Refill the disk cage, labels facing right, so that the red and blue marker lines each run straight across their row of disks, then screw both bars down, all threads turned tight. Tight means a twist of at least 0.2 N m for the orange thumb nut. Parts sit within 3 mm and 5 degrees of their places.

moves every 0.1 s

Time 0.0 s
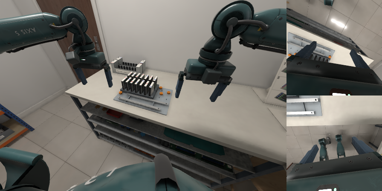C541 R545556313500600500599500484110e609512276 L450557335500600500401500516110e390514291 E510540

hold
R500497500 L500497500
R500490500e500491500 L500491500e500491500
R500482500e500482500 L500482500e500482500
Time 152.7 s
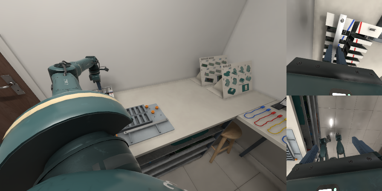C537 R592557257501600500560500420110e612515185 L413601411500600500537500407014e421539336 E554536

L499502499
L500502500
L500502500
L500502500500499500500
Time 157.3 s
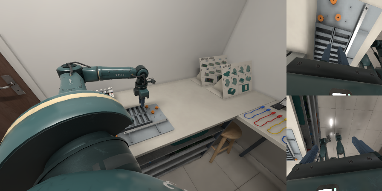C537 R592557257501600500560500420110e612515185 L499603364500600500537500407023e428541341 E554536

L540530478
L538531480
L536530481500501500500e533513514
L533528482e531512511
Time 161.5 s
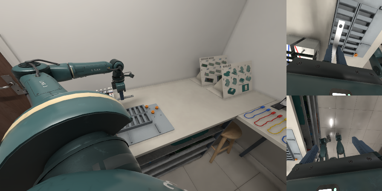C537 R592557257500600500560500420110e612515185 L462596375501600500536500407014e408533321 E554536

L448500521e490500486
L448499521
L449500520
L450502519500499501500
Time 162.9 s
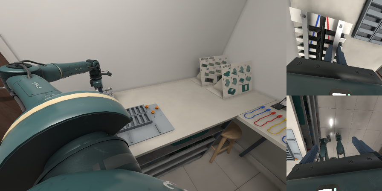C537 R592557257501600500560500420110e612515185 L425600389500600500537500407014e405533317 E554536

hold
L501499500
hold
hold
L499501500
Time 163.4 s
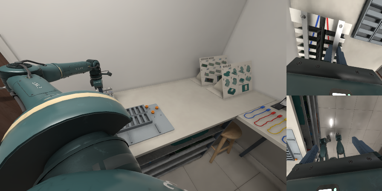C537 R592557257501600500560500420110e612515185 L425600389500600500537500407014e405533317 E554536

hold
L499501501
L499501501
L499502501
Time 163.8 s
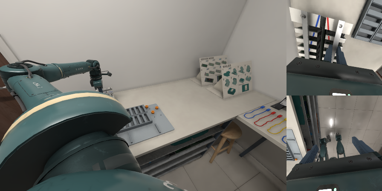C537 R592557257501600500560500420110e612515185 L425601389500600500537500407014e405533317 E554536

L500503500
hold
L500502499500499500500
L499502500500500500500
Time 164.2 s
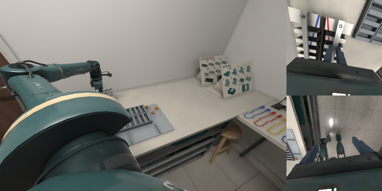C537 R592557257501600500560500420110e612515185 L425602389500600500537500407014e405533318 E554536

hold
L500502501e500505501
L501504500
hold
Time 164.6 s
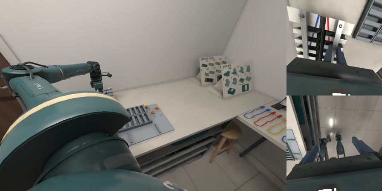C537 R592557257501600500560500420110e612515185 L425603390500600500537500407014e405534318 E554536

hold
hold
L499503500
L499507500
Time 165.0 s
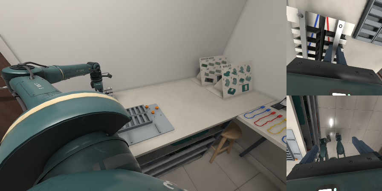C537 R592557257501600500560500420110e612515185 L424604390500600500537500407014e405534318 E554536

L500509500
L500508500
L500505500
hold
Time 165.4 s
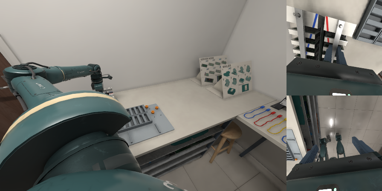C537 R592557257501600500560500420110e612515185 L424607390500600500537500407014e406534319 E554536

hold
L500503500500500500517
hold
hold
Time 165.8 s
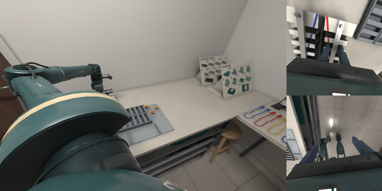C537 R592557257501600500560500420110e612515185 L424607390500600500537500407028e406534319 E554536

hold
hold
L501496499
L501488499
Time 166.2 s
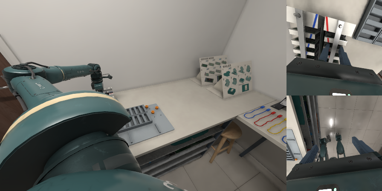C537 R592557257501600500560500420110e612515185 L425605389500600500537500407031e406534318 E554536

L505477500
L513471500
L529477500500501500500
L545488500e508503512
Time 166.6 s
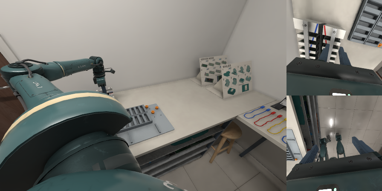C537 R592557257501600500560500420110e612515185 L434595390500600500536500407031e406533318 E554536

L552496500499502500500e512505517
L555499500500502500500e514507519
L555501500500502500500
L555503500
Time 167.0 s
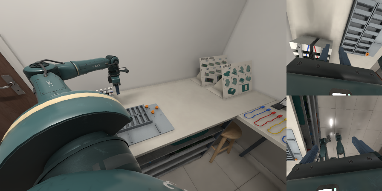C537 R592557257501600500560500420110e612514185 L457595390500600500533500406031e412535327 E554536

L553510500500501500500
L552517500500502500500
L549523500
L547528500500501499500
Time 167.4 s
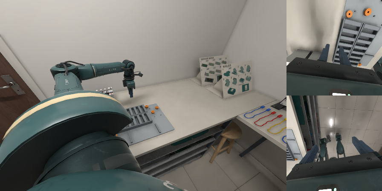C537 R592557257501600500560500420110e612514185 L480603390500600500532500405031e423539337 E554536

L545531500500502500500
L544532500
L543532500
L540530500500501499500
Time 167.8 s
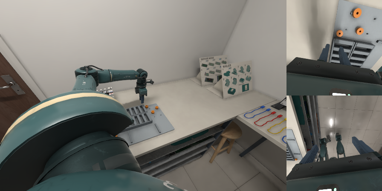C537 R592557257501600500560500420110e612514185 L497615390500600500530500405031e437545346 E554536

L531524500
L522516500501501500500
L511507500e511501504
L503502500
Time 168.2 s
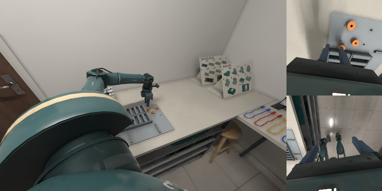C537 R592557257501600500560500420110e612514185 L507623390499600500529500404031e446549349 E554536

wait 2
L500500500
hold
L501500498
L504500492
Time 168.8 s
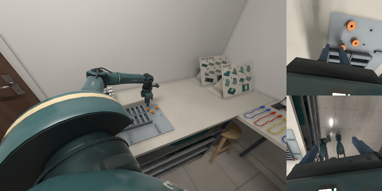C537 R592557257501600500560500420110e612514185 L507623389500600500529500404031e446549349 E554536

L506500488
L507500486
L506500488
L504500494
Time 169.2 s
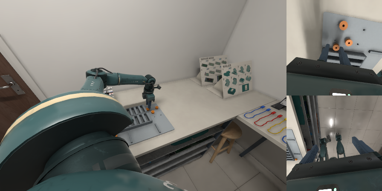C537 R592557257501600500560500420110e612514185 L510623384500600500529500404031e445549349 E554536

hold
hold
hold
L497505496500501500500
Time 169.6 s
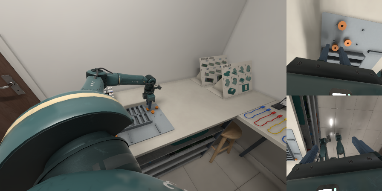C537 R592557257501600500560500420110e612514185 L510623384500600500529500404031e446549349 E554536

L494511493500503499500
L495515494
L498515498500501500469
L500510500
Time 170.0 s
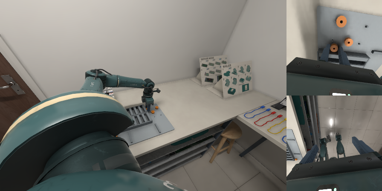C537 R592557257501600500560500420110e612514185 L508629382500600500526500403024e444550348 E554536

L500504500
hold
L500500500
L500494500
L500484500500499500500
